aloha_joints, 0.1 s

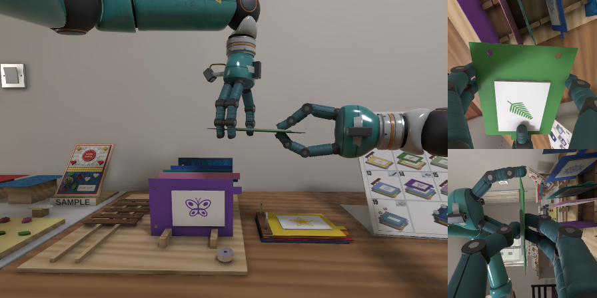R joints 90 6 -17 40 113 -73 99, 585 203 214, -21 98 1, 0 1 -100, 0, tips 0 -9 145, 12 8 146, -12 7 147. L joints 118 73 -78 84 -78 97 45, 568 296 218, 2 3 -100, 99 14 2, 108, tips 0 64 147, 12 -61 147, -12 -61 147. Torso joints 400. Base. Head 36 4. Camera 173 53 213, 81 58 -8, 58 -81 0
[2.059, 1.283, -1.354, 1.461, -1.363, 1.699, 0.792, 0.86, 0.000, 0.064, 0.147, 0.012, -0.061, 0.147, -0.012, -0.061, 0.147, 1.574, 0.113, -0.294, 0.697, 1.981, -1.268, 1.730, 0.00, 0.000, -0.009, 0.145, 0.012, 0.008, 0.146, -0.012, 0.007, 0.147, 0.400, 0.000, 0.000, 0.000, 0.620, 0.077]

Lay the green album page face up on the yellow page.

[2.059, 1.282, -1.354, 1.459, -1.363, 1.699, 0.793, 0.74, 0.000, 0.032, 0.148, 0.012, -0.036, 0.148, -0.012, -0.038, 0.149, 1.574, 0.113, -0.294, 0.697, 1.981, -1.268, 1.729, 0.00, 0.000, -0.010, 0.145, 0.012, 0.009, 0.146, -0.012, 0.008, 0.147, 0.400, 0.000, 0.000, 0.000, 0.619, 0.077]
